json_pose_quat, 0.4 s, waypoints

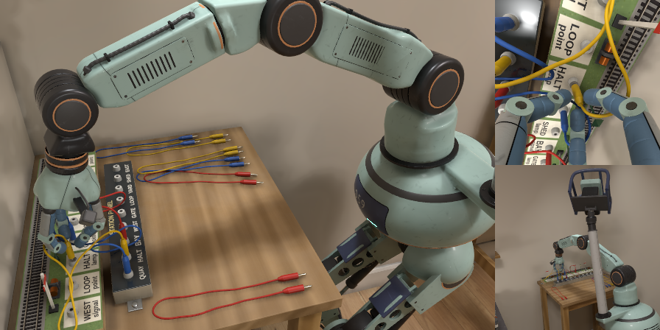R 675 111 85, 18 -4 -98, 96 -19 19, 17, tips 0 -16 147, 14 8 147, -14 8 147. Base. Camera 557 744 612, -24 -80 -55, -96 29 0
{"arm": {"position": [0.675, 0.111, 0.085], "rotation": [0.073, 0.769, 0.632, 0.060], "gripper": 0.017, "thumb": [0.000, -0.016, 0.147], "index": [0.014, 0.008, 0.147], "middle": [-0.014, 0.008, 0.147]}, "base": [0.000, 0.000, 0.000]}

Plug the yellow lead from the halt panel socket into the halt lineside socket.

{"arm": {"position": [0.675, 0.112, 0.087], "rotation": [0.044, 0.782, 0.620, 0.033], "gripper": 0.018, "thumb": [0.000, -0.017, 0.147], "index": [0.015, 0.008, 0.147], "middle": [-0.015, 0.008, 0.147]}}
